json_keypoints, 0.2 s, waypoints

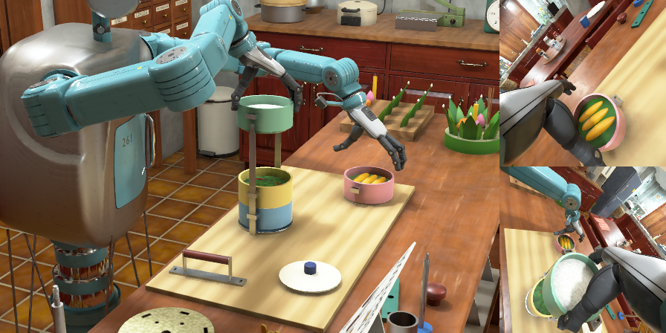R 446 10 286, -7 -2 -100, 92 39 -8, 96, tips 15 -14 120, 21 116 117, 4 115 120. L 663 210 99, -7 3 -100, -92 39 8, 96, tips 15 36 106, 22 -130 107, 4 -130 108. Base. Camera 726 -1499 749, -19 91 -36, 98 20 0
{"right": {"points": [455.2, 12.6, 405.7, 393.1, -12.4, 290.5, 499.8, 32.3, 281.7], "thumb": [15.0, -14.5, 120.2], "index": [21.0, 115.6, 117.0], "middle": [4.4, 114.7, 120.2]}, "left": {"points": [671.6, 207.3, 218.8, 609.6, 232.9, 103.7, 716.2, 188.1, 94.7], "thumb": [15.4, 36.5, 106.1], "index": [21.6, -130.0, 107.2], "middle": [3.9, -130.2, 108.2]}, "base": [0.0, 0.0, 0.000]}

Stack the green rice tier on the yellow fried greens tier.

{"right": {"points": [456.4, 10.6, 399.2, 394.9, -12.2, 283.2, 501.7, 32.6, 275.8], "thumb": [15.0, -1.4, 123.4], "index": [21.1, 108.8, 119.9], "middle": [4.3, 107.9, 121.5]}, "left": {"points": [672.0, 207.3, 219.0, 609.9, 232.8, 103.8, 716.6, 188.1, 94.8], "thumb": [14.7, 36.0, 105.8], "index": [21.5, -129.1, 107.1], "middle": [3.9, -130.2, 108.1]}, "base": [-0.6, 0.0, 0.000]}
